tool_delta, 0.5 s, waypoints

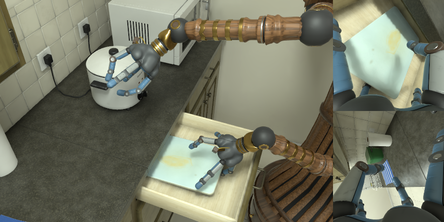R -181 685 908, -78 54 -32, 63 64 -44, 39, tips 0 -30 179, 145 0 159, 0 29 179, -146 0 158. L 150 1057 886, -66 70 25, -66 -71 25, 145, tips 0 80 179, 146 -1 157, 0 -85 177, -145 0 158. Camera 1896, -1 67 75, 100 1 0

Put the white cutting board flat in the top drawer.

R500500500500500500499t500500500i503500496m500500500r500500500 L500490498511499499550t500529500i500501500m499442483r499500499
